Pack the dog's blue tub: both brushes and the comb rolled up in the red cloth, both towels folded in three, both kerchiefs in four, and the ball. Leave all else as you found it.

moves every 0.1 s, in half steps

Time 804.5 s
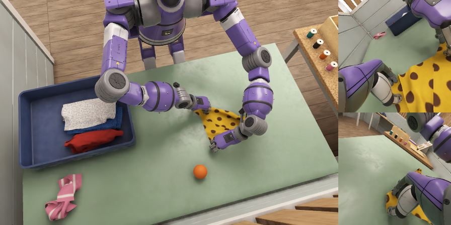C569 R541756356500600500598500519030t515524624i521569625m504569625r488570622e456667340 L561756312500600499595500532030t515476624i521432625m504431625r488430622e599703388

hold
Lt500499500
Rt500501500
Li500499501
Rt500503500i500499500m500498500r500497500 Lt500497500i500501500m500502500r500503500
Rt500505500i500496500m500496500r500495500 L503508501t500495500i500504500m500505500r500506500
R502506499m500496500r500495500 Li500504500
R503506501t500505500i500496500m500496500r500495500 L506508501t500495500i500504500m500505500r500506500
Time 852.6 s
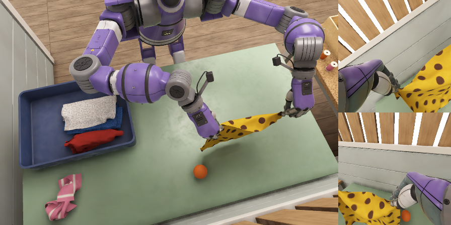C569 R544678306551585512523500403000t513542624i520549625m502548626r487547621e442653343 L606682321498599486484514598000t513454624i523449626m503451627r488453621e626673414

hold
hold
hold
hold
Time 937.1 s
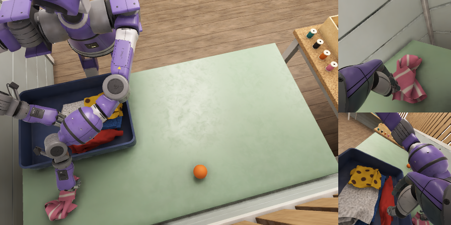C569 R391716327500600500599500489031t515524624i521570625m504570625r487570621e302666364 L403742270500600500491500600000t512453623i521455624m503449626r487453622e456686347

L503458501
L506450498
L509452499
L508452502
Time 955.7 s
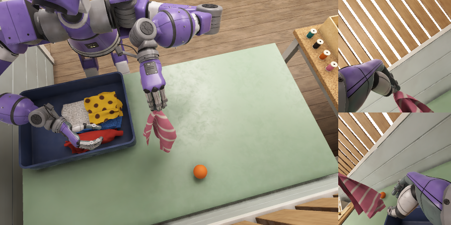C569 R434714313592531522523500403031t515524624i521570625m504570625r487570621e315692352 L492658317513582444481557580000t512453623i521456624m503449626r487453622e540659404

hold
hold
hold
hold
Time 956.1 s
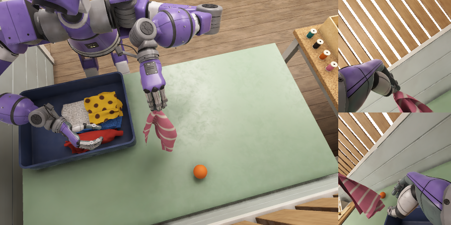C569 R434714313592531522523500403031t515524624i521570625m504570625r487570621e315692352 L492658317513582444481557580000t512453623i521456624m503449626r487453622e540659404

hold
hold
hold
hold
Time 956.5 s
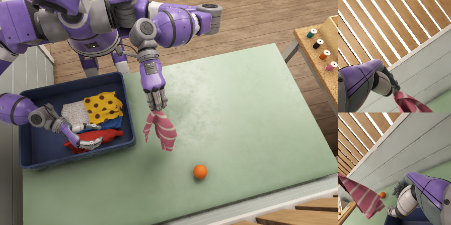C569 R434714313592531522523500403031t515524624i521570625m504570625r487570621e315692352 L492658317513582444481557580000t512453623i521456624m503449626r487453622e540659404

hold
hold
hold
hold
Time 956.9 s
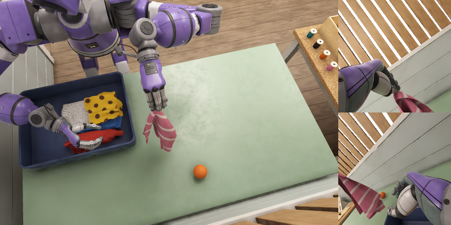C569 R434714313592531522523500403031t515524624i521570625m504570625r487570621e315692352 L492658317513582444481557580000t512453623i521456624m503449626r487453622e540659404

hold
hold
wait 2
B500501500
B500503500
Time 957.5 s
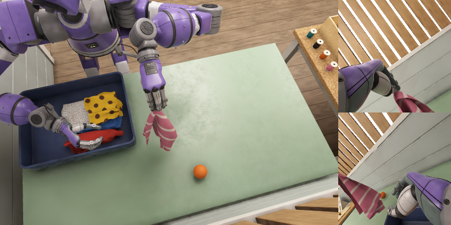C569 R434714313592531522523500403031t515524624i521570625m504570625r487570621e315692352 L492658317513582444481557580000t512453623i521456624m503449626r487453622e540659404

B500507500
B500511500
B500514500
B501517500
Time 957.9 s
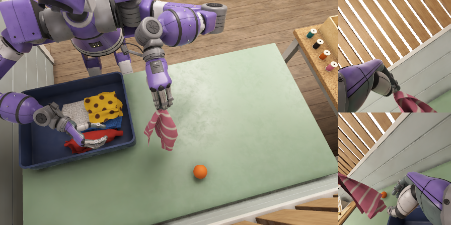C569 R439714314592531522523500403031t515524624i521570625m504570625r487570621e319692353 L497658318513582444481557580000t512453623i521456624m503449626r487453622e545659405

B501521500
B501524500
B501527500
B501529500
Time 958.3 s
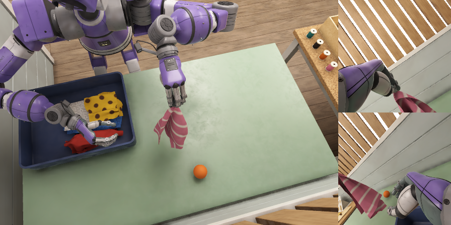C569 R450714316593531522523500403031t515524624i521570625m504570625r487570621e329692355 L508658320513582444481557580000t512453623i521456624m503449626r487453622e555659406

B501531500
B501533499
B501536499
B502537500
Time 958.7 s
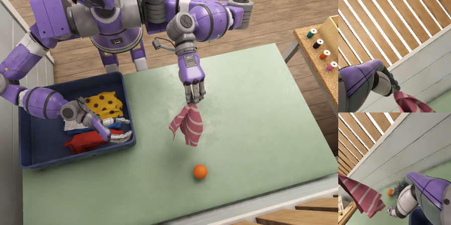C569 R465714319593531522523500403031t515524624i521570625m504570625r487570621e343692358 L522658323513582444481557580000t512453623i521456624m503449626r487453622e569659409

B502538500
B501538500
B501538500
B501539500
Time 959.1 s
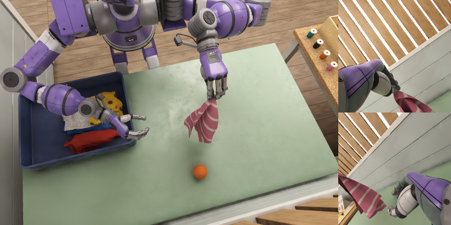C569 R479714322593531522523500403031t515524624i521570625m504570625r487570621e359692361 L536658326513582444481557580000t512453623i521456624m503449626r487453622e585659412

B502539500
B502538500
B501537500
B501536499
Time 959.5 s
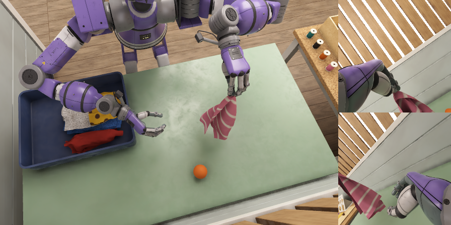C569 R497714326593531522523500403031t515524624i521570625m504570625r487570621e376692364 L555658329513582444481557580000t512453623i521456624m503449626r487453622e602659415

B501533499
B501531500
B501528500
B501527500
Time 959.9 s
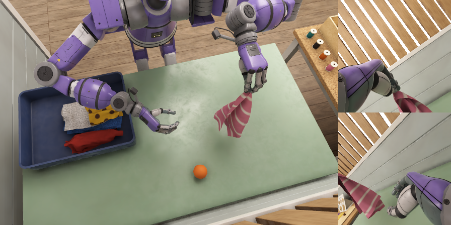C569 R509714328593531522523500403031t515524624i521570625m504570625r487570621e389692367 L566658331513582444482557580000t512453623i521456624m503449626r487453622e615659418

B501524500
B501520500
B501517500
B501514500
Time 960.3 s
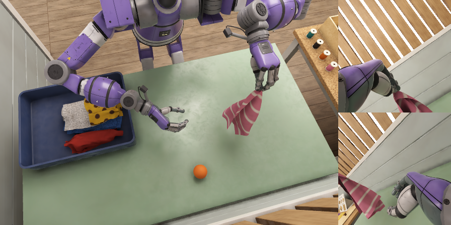C569 R519714330593531522523500403031t515524624i521570625m504570625r487570621e398692369 L576658333513582444482557580000t512453623i521456624m503449626r487453622e624659420

B500511500
B500507500
hold
hold
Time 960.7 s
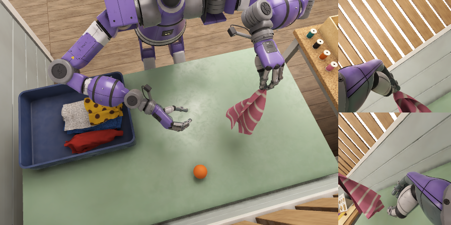C569 R521714330593531522523500403031t515524624i521570625m504570625r487570621e402692369 L579658334512582444482557580000t512453623i521456624m503449626r487453622e627659420

hold
hold
hold
hold
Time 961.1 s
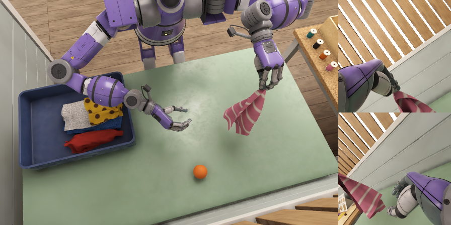C569 R521714330593531522523500403031t515524624i521570625m504570625r487570621e401692369 L579658334513582444482557580000t512453623i521456624m503449626r487453622e627659420

hold
hold
hold
hold
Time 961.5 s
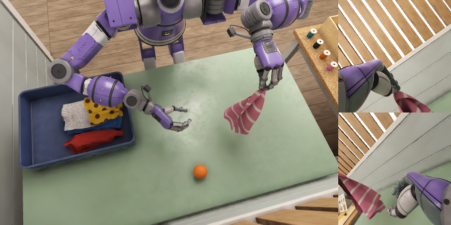C569 R521714330593531522523500403031t515524624i521570625m504570625r487570621e401692369 L578658334513582444482557580000t512453623i521456624m503449626r487453622e627659420

hold
hold
hold
hold
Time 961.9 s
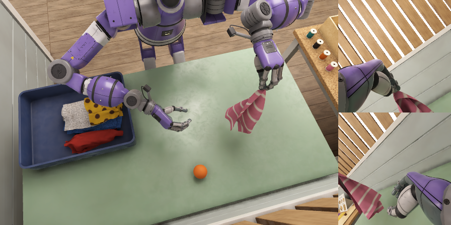C569 R521714330593531522523500403031t515524624i521570625m504570625r487570621e401692369 L578658334513582444482557580000t512453623i521456624m503449626r487453622e627659420

hold
hold
hold
hold
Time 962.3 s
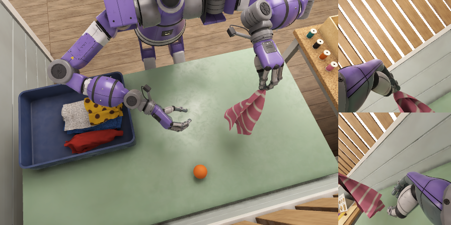C569 R521714330593531522523500403031t515524624i521570625m504570625r487570621e401692369 L578658334513582444482557580000t512453623i521456624m503449626r487453622e627659420

hold
hold
hold
hold
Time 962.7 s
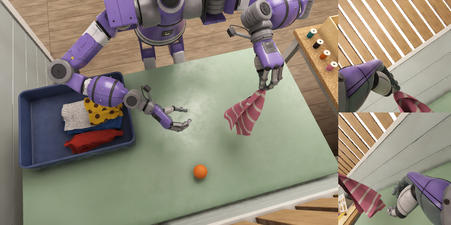C569 R521714330593531522523500403031t515524624i521570625m504570625r487570621e402692369 L578658334513582444482557580000t512453623i521456624m503449626r487453622e627659420

hold
hold
hold
hold
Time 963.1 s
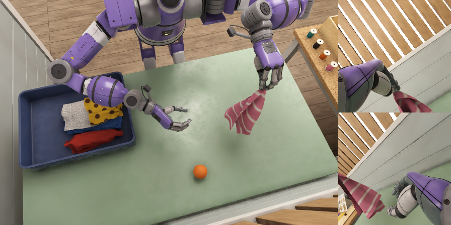C569 R521714330593531522523500403031t515524624i521570625m504570625r487570621e402692369 L578658334513582444482557580000t512453623i521456624m503449626r487453622e627659420

hold
hold
hold
hold
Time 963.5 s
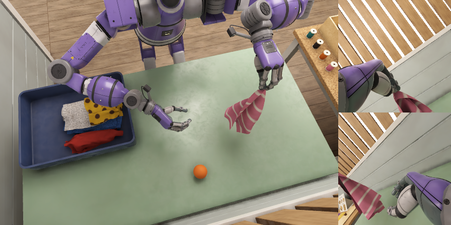C569 R521714330593531522523500403031t515524624i521570625m504570625r487570621e402692369 L578658334513582444482557580000t512453623i521456624m503449626r487453622e627659420

hold
hold
hold
hold
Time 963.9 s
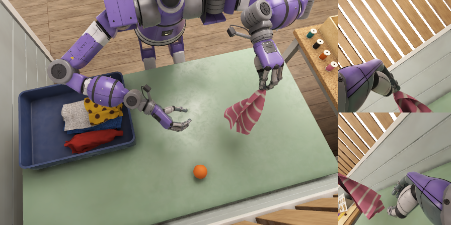C569 R521714330593531522523500403031t515524624i521570625m504570625r487570621e402692369 L578658334513582444482557580000t512453623i521456624m503449626r487453622e627659420

hold
hold
hold
hold
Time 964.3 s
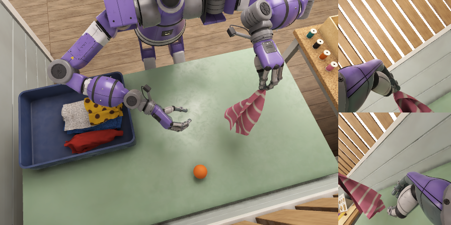C569 R521714330593531522523500403031t515524624i521570625m504570625r487570621e402692369 L578658334513582444482557580000t512453623i521456624m503449626r487453622e627659420

hold
hold
hold
hold
hold
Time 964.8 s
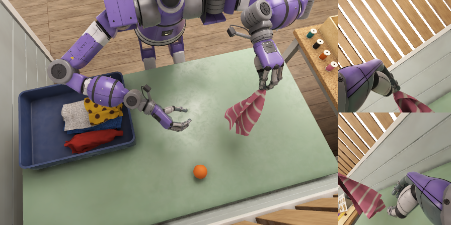C569 R521714330593531522523500403031t515524624i521570625m504570625r487570621e402692369 L578658334513582444482557580000t512453623i521456624m503449626r487453622e627659420

R509502496502494499500t500496500i500504500m500504500r500505500 L498500501501508497500
R516504492502488496500 L497500502500518493500
R519504489502486496500 L498500504500520493500
R519504489502488496500 L498500504500520493500
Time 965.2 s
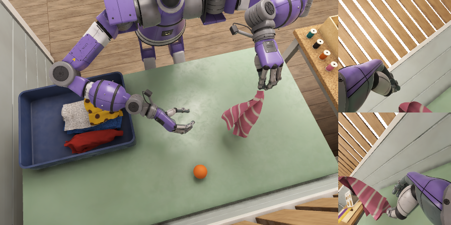C569 R524714329591528530531500405038t515520624i521574625m504574625r487575621e404690365 L578658334510582443494558582000t512452623i521455624m503449626r487453622e628660424

R520504491501488497500 L497500502500522493500
R520506491501486497500 L495500503500522493500
R519504489502486496500 L498500504500520493500
R519504489502488496500 L497500502501520494500t503504501i500495501m501501499r500496500
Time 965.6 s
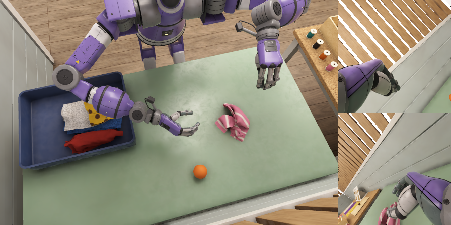C569 R529715327589525539540500408039t515520624i521574625m504574625r487575621e410686359 L577658335505581442510557581000t512453623i521455624m503449626r487453622e629661429

R519504489502488496500 L497500502501520494500
R520504491502486496500 L497500502500520493500t504494498i499502499m501504498
R520504491502486499500 L498500504500520493500t504487495i500506498m500506497
R519504489502488499500 L498500504500520493500t503496498i500502499m500503498
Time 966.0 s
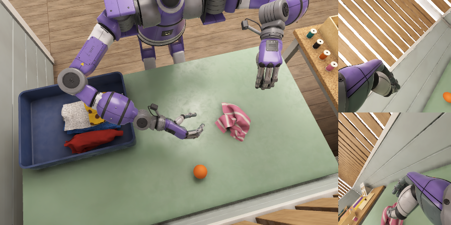C569 R532716325585523547548501413039t515520624i521574625m504574625r487575621e416683354 L576658335502581442523556579000t512453623i521452625m504448627r487449622e630662432

R519502489502488496500 L497500502500522493500t502502501i501499501m500502499
R519504489502488496500 L497500502500522493500t502502500i500498501m500501499
R520504491502488496500 L497500502501520494500
R520504491502486496500 L495500503500520493500t502501500i500499500
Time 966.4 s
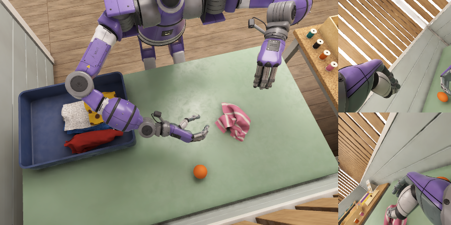C569 R537716323580519557558500418039t515520624i521574625m504574625r487575621e423682349 L575658336496582442540554574000t512454622i522451625m503448626r487449622e630663434

R520504491502486496500 L497500502500520493500t501501500
R519504492501488497500 L497500502501520494500i501499500
R511504495 L498500501501512497500
R503500498500498500500 Li501497501
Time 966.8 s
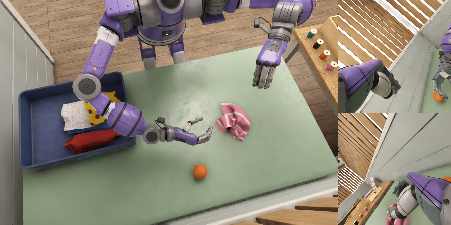C569 R540717322576518562563500423039t515520624i521574625m504574625r487575621e430682346 L574658336493582443551552569000t512455622i522453624m503448626r487449622e630663435

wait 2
Li501497501
hold
R500500500497500499500t500504500i500498500m500497500r500498500
R501498502485498503500t500506500i500496500m500495500r500495500
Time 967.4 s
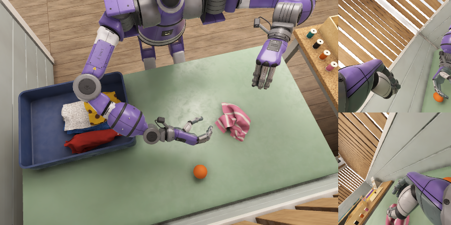C569 R540717322576519562564498423035t515522624i521573625m504572625r487574621e430682346 L574658336493582443550553569000t512455622i523452625m503448626r487449622e630663435

R503498505473498506500m500495500 Lt500501500
R504496507467496508500t500504500i500496500m500495500r500495500
R506496508467494508500i500496500m500497500r500496500
R506498508467494508500t500503499i500499500m500499500
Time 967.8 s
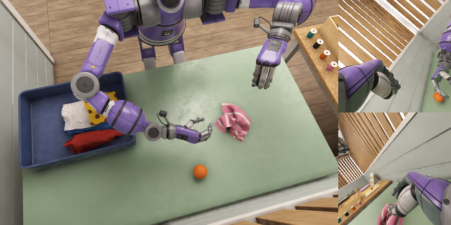C569 R541717324572538558567484427025t515527624i521567625m504566625r487567621e429679346 L574658336493582443550553569000t512455622i523452625m503448626r487449622e630663435

R506500508467492508500t501512497i500494499m500497499
R507502507467492508500t500501500i500499500m500499500
R509502510467490508500t500506498i500496499m500497499
R511502509467490508500t499494502i500502501m500501501
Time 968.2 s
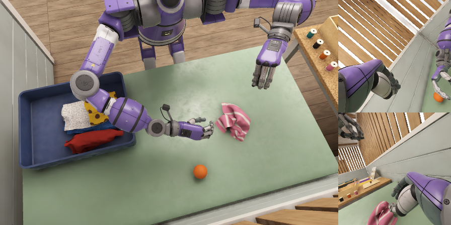C569 R542718325566556550573471438016t515533623i521564624m504564625r487567621e430675345 L574658336493582443550553569000t512455622i523452625m503448626r487449622e630663435

R511504509468490507500
R512504511468488507500
R512506511468486507500t500498500m500501500
R515506512468484507500
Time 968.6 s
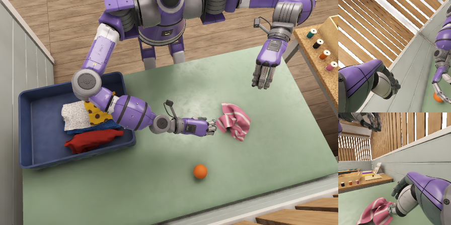C569 R545720327558570541579462453023t515528624i521566626m504566626r487567621e433672344 L574658336493582443550552569000t512455622i523452625m503448626r487449622e630663435

R515506512468484507500
R518506512470484509500
R518508512472482509500
R519508511475480512500
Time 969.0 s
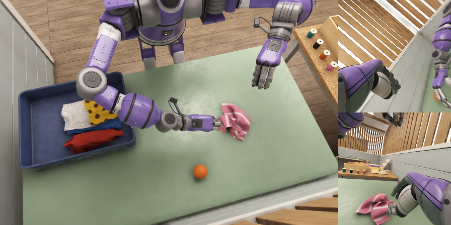C569 R548722329548582531587459473024t515527624i521566626m504566626r487567621e438668342 L574658336493582443550552569000t512455622i523452625m503448626r487449622e630663435

R518508509477480516500
R521506510477478516500
R521508510478478517500 Lt500501500
R521508510478478517500
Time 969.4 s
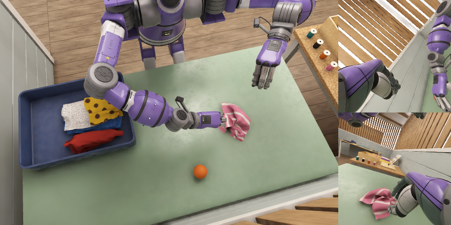C569 R552724331533592523594467495024t515527624i521566626m504566626r487567621e449659341 L574658336493582443550552569000t512455622i523452625m503448626r487449622e630663435

R521508510478478517500
R521510510481478518500
R522512512481476518500 Lm500502500
R524514510481476518500
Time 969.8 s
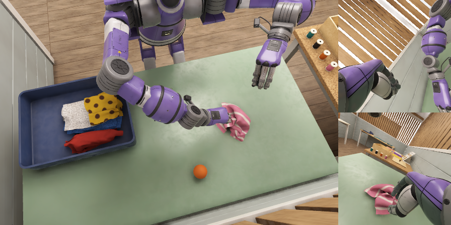C569 R556727333517598513597481515024t515527624i521566626m504566626r487567621e461652341 L574658336493582443550552569000t512456622i523452625m503449626r487449622e630663435

R524514510482476517500 Lm501501499
R528518513482474517500e561502507 Lm501501499
R529524514484474516500e557518505
R532532515487472513500e555532506 Le502502499
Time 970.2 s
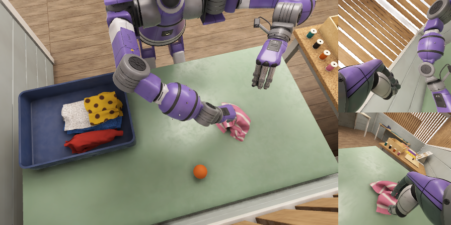C569 R561731335505600504594494533024t515527624i521566626m504566626r487567621e474652343 L574658336493582443550552569000t512456622i523451625m504448626r487449622e630663435

R534540515490470509500
R532556515493474504500
R525564512498480501500e535572505
R513544505
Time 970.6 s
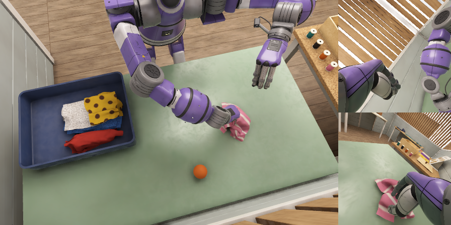C569 R568744338500600500585500552024t515527624i521566626m504566626r487567621e485665344 L574658336493582443550553569000t512456622i523451625m504448626r487449622e630663435

hold
R500500500
R500500500500500500500
R500500500
L500500500
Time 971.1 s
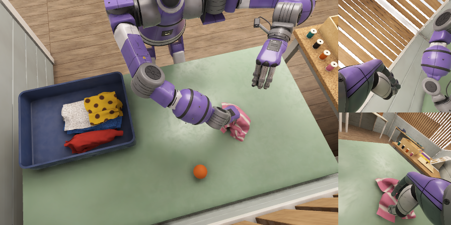C569 R568744338500600500585500552024t515527624i521566626m504566626r487567621e486667345 L574658336493582443550553569000t512456622i523451625m504448626r487449622e630663435

R500502500
R503518501
R504536502e501538502
R503540501e498548501
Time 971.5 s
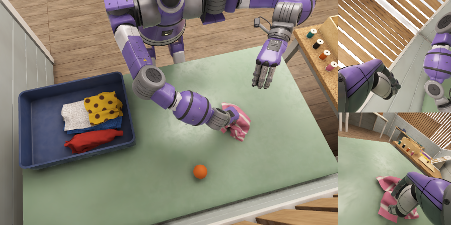C569 R569749338500600500585500552024t515527624i521566626m504566626r487567621e486671345 L574658337493582443550553569000t512456622i523451625m504448626r487449622e630663435

R500536500e497542502
R500530500e499532503
R501524502e499526503
R501520502e499522503
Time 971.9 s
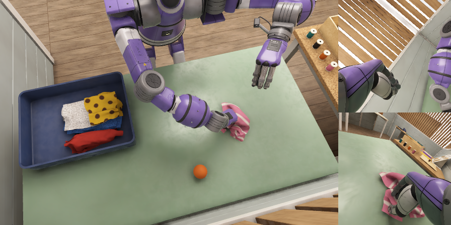C569 R569755338500600500585500552024t515527624i521566626m504566626r487567621e486678345 L574658336493582443550553569000t512456622i523451625m504448626r487449622e630663435

R500518500e498518504
hold
R497510499
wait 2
Rt500503500i500498500m500498500r500498500 Lt501501500
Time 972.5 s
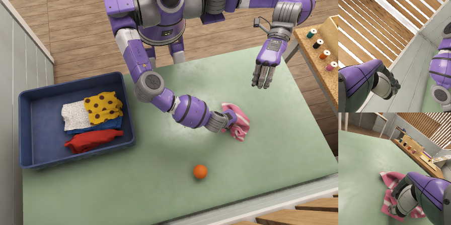C569 R569756338501600500586499552023t515527624i521565625m504566625r487567621e486681346 L574658337493582443550553569000t512456622i523451625m504448626r487449622e630663435

R500508500t500505500i500496500m500496500r500496500e501510502 Lm500501500
Rm500496500r500496500e499514503
R499508498t500504500i500496500m500496500r500496500
R499508498t500504500i500496500m500496500r500496500 Lm500501499
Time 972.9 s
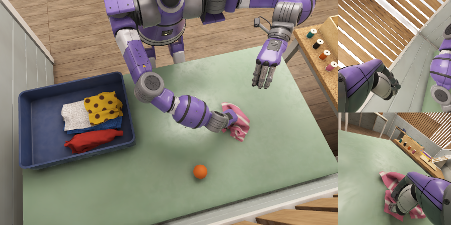C569 R569756338501600500586499552014t515532624i521561625m504561625r487562621e486682346 L574658337493582443550553569000t512456622i523451625m503449626r487449622e630663435

R500508500t500504500i500496500m500496500r500496500e501512502
R498508501t500504500i500496500m500496500r500495500e497516502
R498508501t500504500i500496501m500496501r500495500e497512502
Rt500505500i500496500m500496501r500495500e497510502
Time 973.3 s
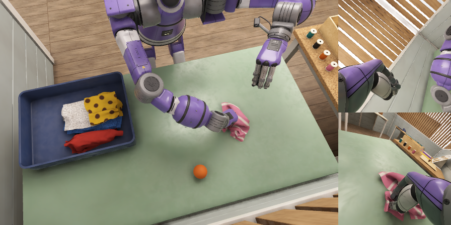C569 R570756339501600500586499552005t515537624i521557625m504556625r487556621e485684346 L574658337493582443550553569000t512456622i523451625m503449626r487449622e630663435

Rt500505500i500495500m500496500r500495500
Rt500506500i500494500m500495500r500495500
Rt500507500i500499500m500495500r500495500
R497510499t500506499m500494499r500495500
